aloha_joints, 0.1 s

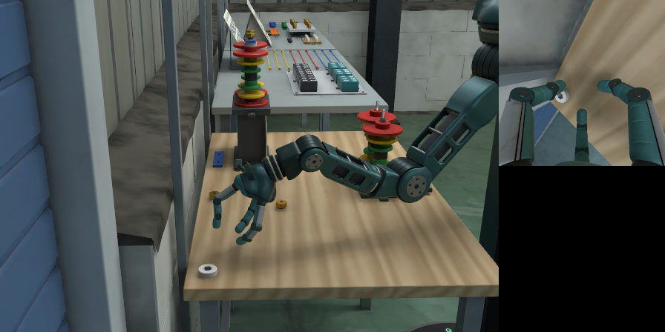R joints 10 36 82 -15 -52 -162, 710 -146 66, 45 -14 -88, -79 39 -47, 57, tips 0 -37 153, 32 18 152, -32 18 153. Torso joints 521. Base. Camera 1228 913 650, -44 -83 -35, -88 47 -1
[0.179, 0.637, 1.434, -0.261, -0.910, -2.826, 0.39, 0.000, -0.037, 0.153, 0.032, 0.018, 0.152, -0.032, 0.018, 0.153, 0.521, 0.000, 0.000, 0.000]

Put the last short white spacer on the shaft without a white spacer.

[0.160, 0.631, 1.427, -0.273, -0.871, -2.828, 0.39, 0.000, -0.037, 0.153, 0.032, 0.019, 0.152, -0.032, 0.019, 0.152, 0.521, 0.000, 0.000, 0.000]
